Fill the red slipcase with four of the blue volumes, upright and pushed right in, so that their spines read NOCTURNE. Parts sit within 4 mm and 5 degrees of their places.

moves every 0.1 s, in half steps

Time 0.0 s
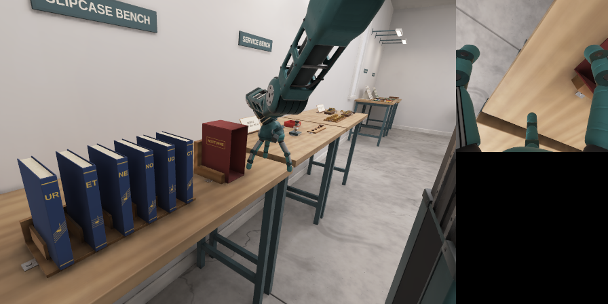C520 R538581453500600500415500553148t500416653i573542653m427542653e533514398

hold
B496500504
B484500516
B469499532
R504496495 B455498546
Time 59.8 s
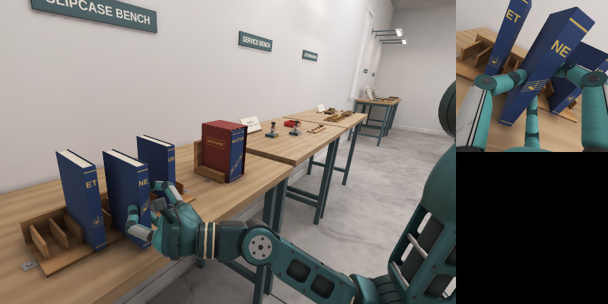C520 R455569352421499561561500579042t500484653i532518653m470518653e575593317

R593494454
R596498480
R588498525
R578498564
R570496585
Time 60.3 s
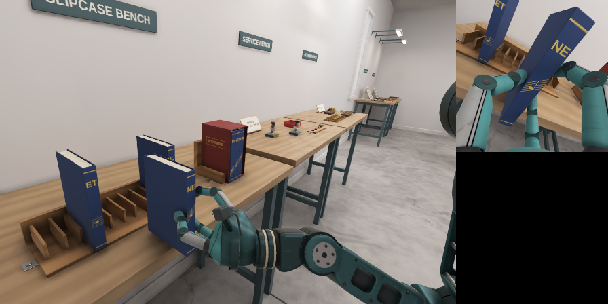C520 R481569350421499561561500579042t500484653i532518653m470518653e597592311

R568496589
R567496586
R567496586
R566496588
R566498588
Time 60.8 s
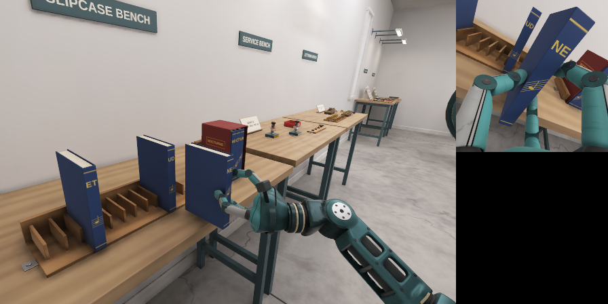C520 R499569373421498561561500579042t500484653i532518653m470518653e591591300

R568498589
R568500589
R567498590
R566498590501502503500
R566500590
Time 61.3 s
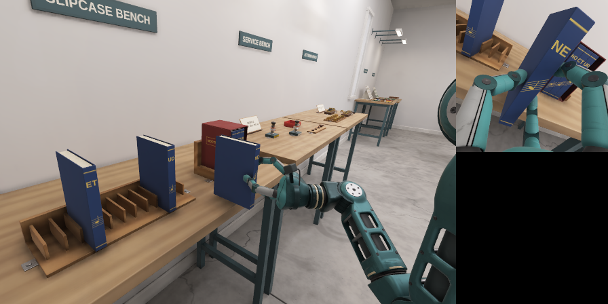C520 R517569396421497561561500579042t500484653i532518653m470518653e580593313

R566500588
R566498588
R566498588
R564498584
R559500580
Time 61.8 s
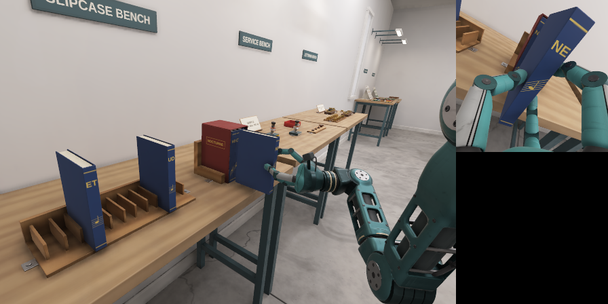C520 R535569420421497561561500579042t500484653i532518653m470518653e583591336

R546500565
R534498550
R515498529
R500498513
R495498502
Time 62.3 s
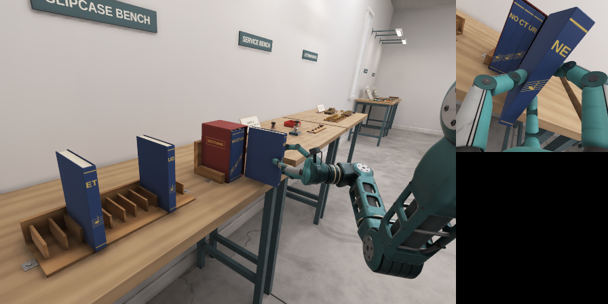C520 R543570431421497561561500579042t500484653i532518653m470518653e586587347

R496498500
R498498499
hold
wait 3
R502496496
hold
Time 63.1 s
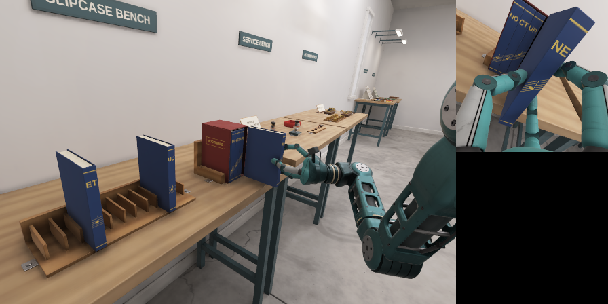C520 R542570431421498562562500579042t500484653i532518653m470518653e586587347

hold
hold
R499502502504500502500
R498506504
R496506505502500501500
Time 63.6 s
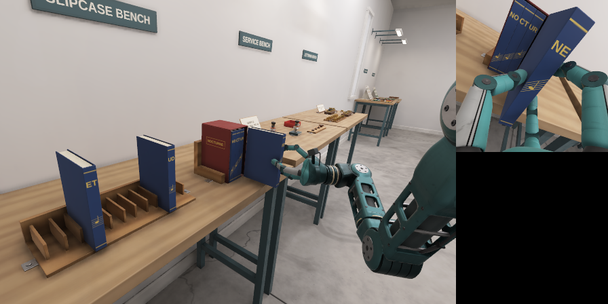C520 R542571432421497562562499579042t500484653i532518653m470518653e586587347

R493504505
R490500506
R490498506
R491498505
R495498502
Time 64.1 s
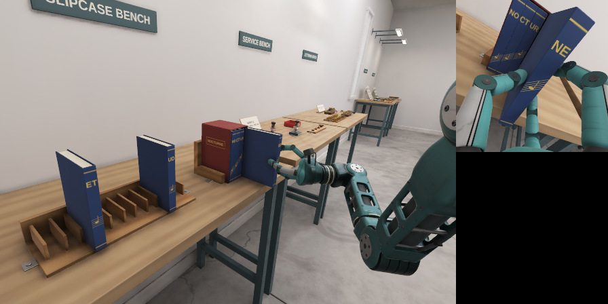C520 R540571434421497562562499579042t500484653i532518653m470518653e585587348

R497496501502498501500
R498496499
R498498499
R496498503
R490498506
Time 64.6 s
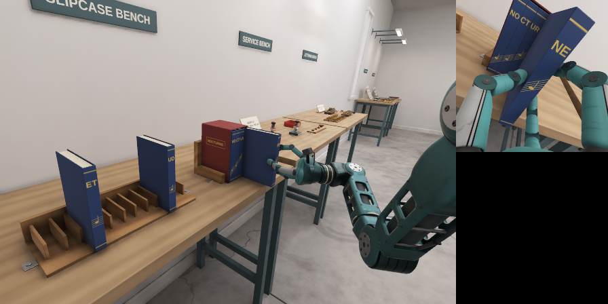C520 R539571434421497561561499579042t500484653i532518653m470518653e585587349

R487498509
R480498515
R473496520
R465498525
R459498529
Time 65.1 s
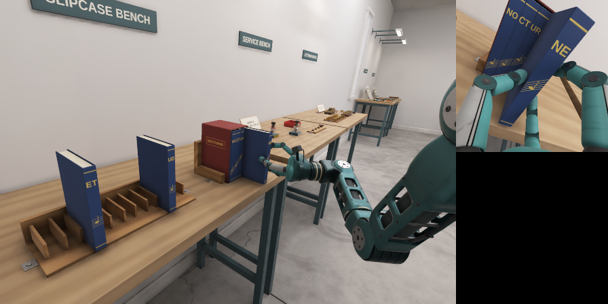C520 R531571440421497561561499579042t500484653i532518653m470518653e583585353

R457498533
R457496533502502501500
R462498528
R470498521
R481500515
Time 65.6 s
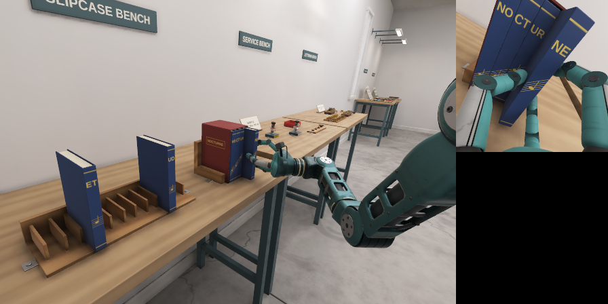C520 R521571448421497561561499579042t500484653i532518653m470518653e579581360

R488500510
R494498504
hold
hold
hold
R503498499500500500500t500514494i499499500m501500500
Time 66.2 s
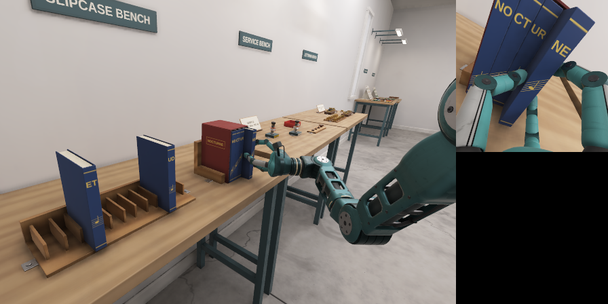C520 R520572449421497561562499579042t500484653i532518653m470518653e579580361

Rt500501500i500500501
Rt500499500i501501500m499500500
Rt500499500i501501500m498501500
R500500500t500499499i502501499m498501500
Rt500499499i503502500m497502500
Rt500488498i508505499m493504499
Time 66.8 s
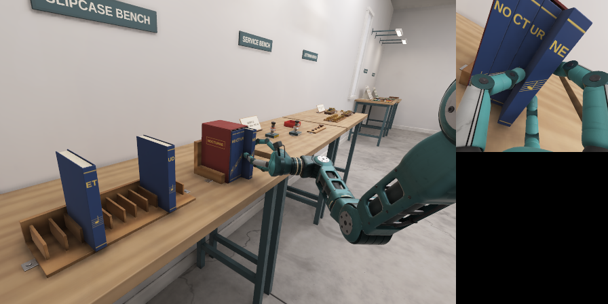C520 R520571449421497561562499579049t500480653i534520653m467519653e579580361

Rt500475498i512507499m489506499
Rt500478500i510506500
Rt500488500i505503500m495503500
Ri499500500m501500500
Ri497498500
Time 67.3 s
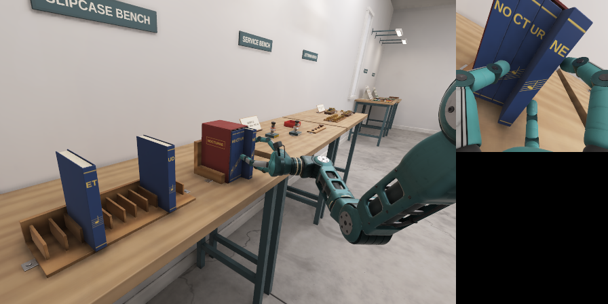C520 R520571449421497561562499579079t500457652i544526652m458524653e579580361

Ri496498500m504498500
Ri496498500m504498500
Ri496498500
Ri496498500
hold
hold
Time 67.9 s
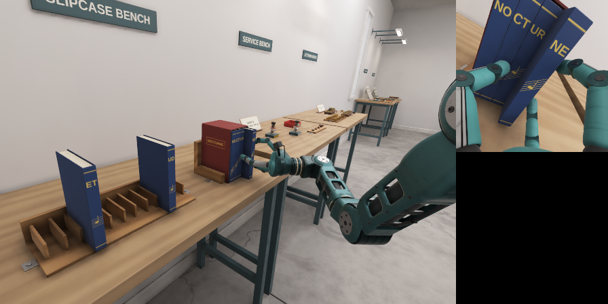C520 R520571449421497561562499579071t500457652i538522653m462522653e579580361

hold
R502500501
hold
hold
R507500495
R520498485498500499500
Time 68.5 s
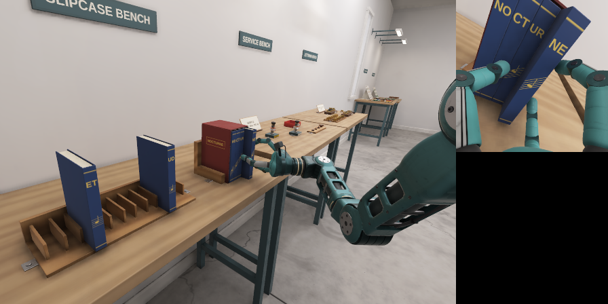C520 R522572448421497561562499579071t500457652i538522653m462522653e579581361

R531498477
R535498470498500499500
R526498473498500499500
R508498475496500498500
R493498479
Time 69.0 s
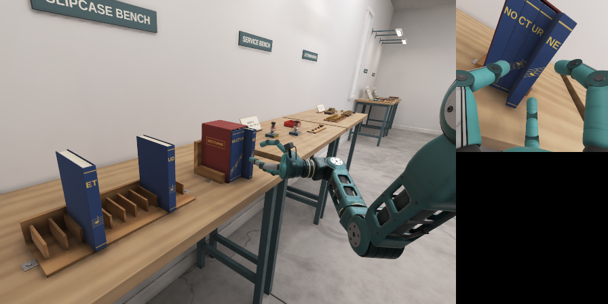C520 R527571441421500562562500579071t500457652i538522653m462522653e582584355

R483500481
R477500489
R473500505
R465500521
R457500533
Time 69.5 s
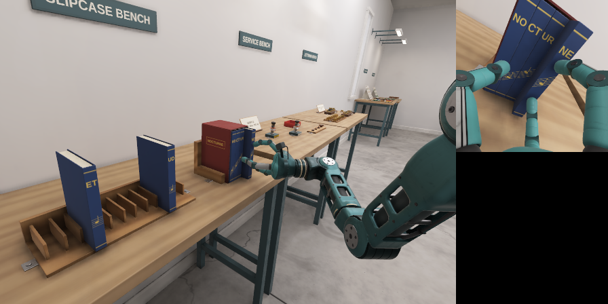C520 R520571442421500562562500579071t500457652i538522653m462522652e579584355

R457500533
R466500524
R480500515
hold
hold
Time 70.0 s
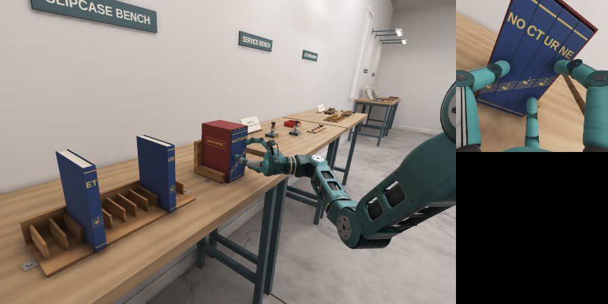C520 R515571446422500562562500578071t500457652i538522652m462522652e576581359

R517500488t500497500i503502500m497502500
R539500470t500493500i507504500m493504500
R564500451
R578498440i504502500m496502500
R572500444
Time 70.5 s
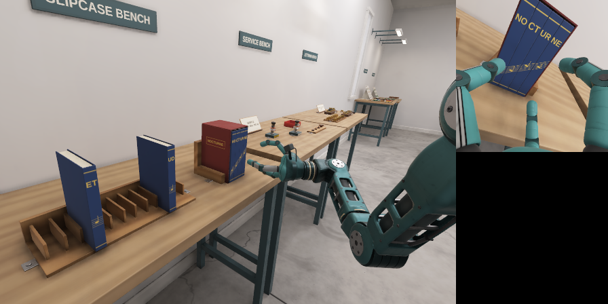C520 R529571435421500562562500579084t500450652i544525652m456525652e581586351

R552500456
R527500477
hold
R502500501
hold
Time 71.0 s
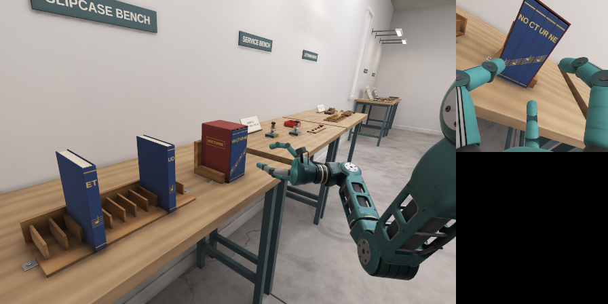C520 R534571431421500562562500579085t500450652i544525652m456525652e583588346

R500500500
hold
hold
hold
hold
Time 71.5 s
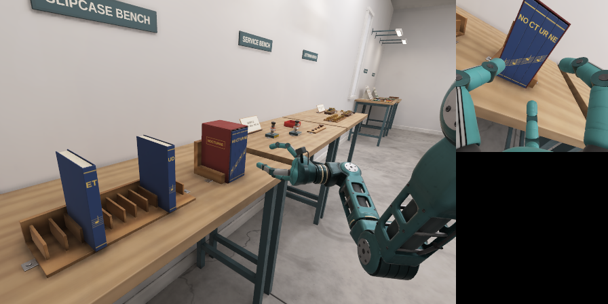C520 R534571431421500562562500579085t500450652i544525652m456525652e583588346

hold
hold
hold
hold
hold
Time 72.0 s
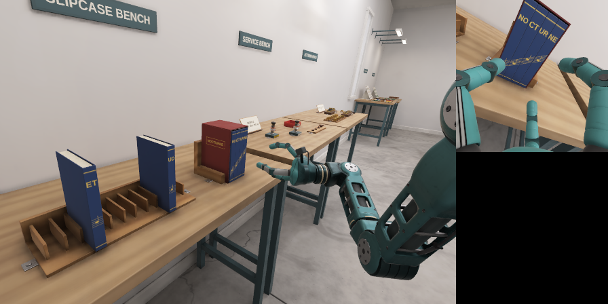C520 R534571431421500562562500579085t500450652i544525652m456525652e583588346

done
